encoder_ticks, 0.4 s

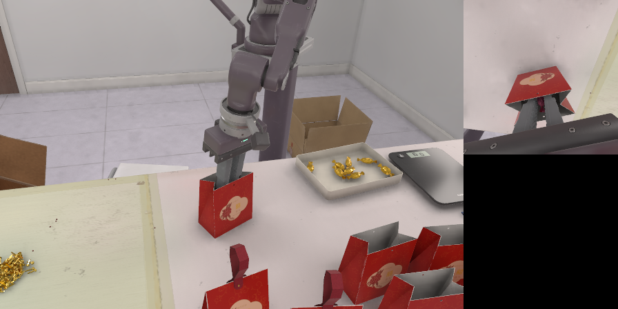R joints -39 66 -26 69 21 56 123, 561 153 102, -5 -14 -99, 94 -33 0, 15. Camera 1095 471 581, -72 -42 -55, -52 85 3
1600,2803,1755,2834,2290,2680,3449,15

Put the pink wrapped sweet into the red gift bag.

1623,2829,1784,2866,2327,2594,3409,13
